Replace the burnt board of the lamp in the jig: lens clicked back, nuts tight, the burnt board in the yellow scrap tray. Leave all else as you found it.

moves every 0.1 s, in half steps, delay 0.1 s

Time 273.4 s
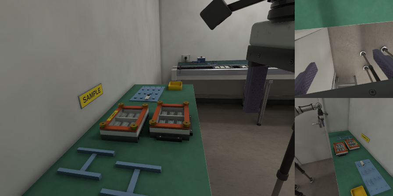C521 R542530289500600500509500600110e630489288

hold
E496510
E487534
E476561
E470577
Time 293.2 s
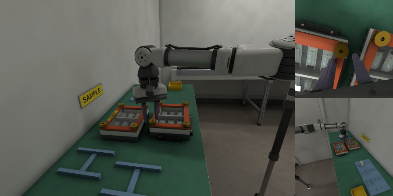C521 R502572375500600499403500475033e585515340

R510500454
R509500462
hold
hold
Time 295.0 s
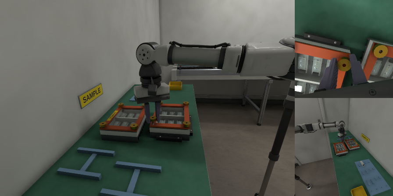C521 R504569369500600499403500475024e588514337

hold
R504482518500540500500
R511470537500580500500e494478501
R518474560500604500500e491480505
R524490575500608498500e491488509
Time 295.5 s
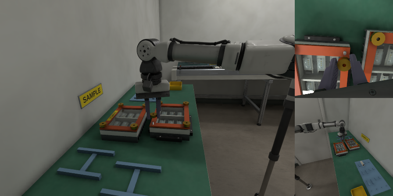C521 R504566372499600499400499502024e587512337

R526500587500610498500e486492516
R526502589500610498500e483492520
R526502589500610498500e481496525
R526504589500610498500e481500527
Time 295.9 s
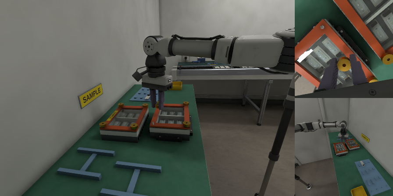C521 R510565389500600499431500572024e585510339

R526504589500608498500e480494529
R526502589500608500500e476492533
R526500589500610500500e476492535
R528504589500610498500e477498539
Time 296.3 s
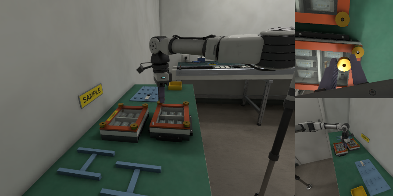C521 R515565408500600499502501600024e580509346

R526508589500610498500e476496544
R523518586500604500500e478500543
R519548568500584500500
R514578545500558500500
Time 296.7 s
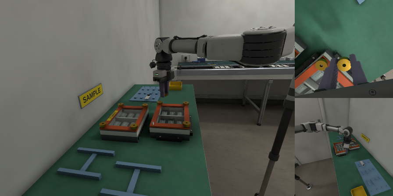C521 R520567426500600499571501570024e575508354

R505584522502530500500
R501570506
R500544500500500500500e503516504
R500526498
